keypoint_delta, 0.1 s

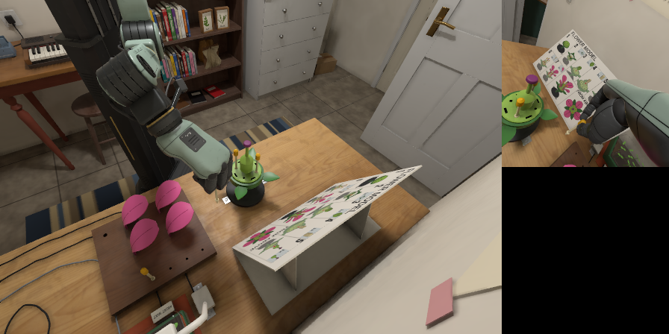R -66 432 299, 5 100 -3, 88 -6 -48, 0, tips 20 42 148, 23 68 150, 8 54 76, -14 52 67. Base. Camera 1470, 3 78 63, 100 -4 0

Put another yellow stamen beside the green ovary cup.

R531481533498500501500500505t502514495i502485495m500500500r500500500 B500500500
